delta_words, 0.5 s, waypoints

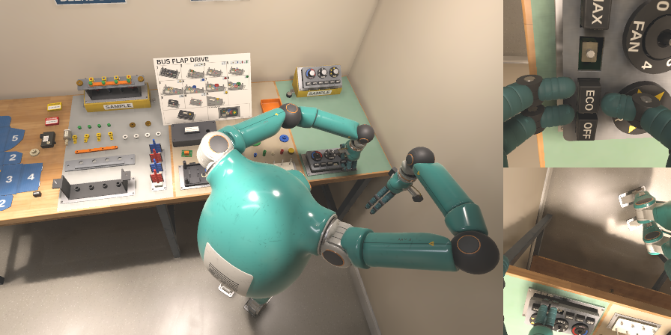R 541 972 540, 0 100 0, -84 0 -55, 126, tips 0 -75 146, 12 74 147, -12 74 147. L 500 1175 826, -1 99 12, -20 -12 97, 18, tips 0 19 129, 12 -16 131, -12 -17 130. Base. Camera 1217, 7 83 55, 100 -8 0

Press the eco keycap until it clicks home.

R right 0i500500500m500500500 L right 3 up 7 near 15 tipnear 6 tipright 1 open 1t500499500i500500500m500500500 B500500500
